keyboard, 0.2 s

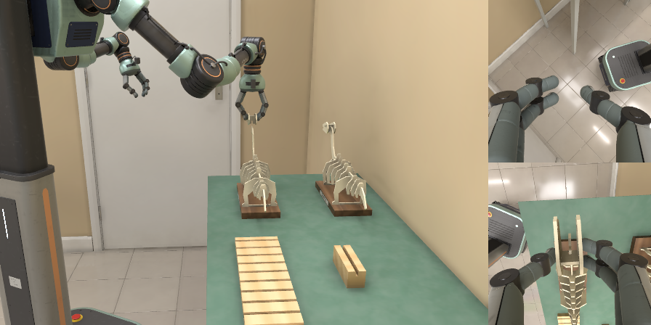R 29 325 1556, 0 100 0, 100 0 8, 24, tips 0 -21 145, 12 20 147, -12 20 146. L -439 302 1898, 40 87 -30, -68 6 -73, 25, tips 0 22 145, 12 -21 146, -12 -21 146. Base. Camera 568, 0 30 95, 100 -1 0

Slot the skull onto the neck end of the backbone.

R> f1 x15
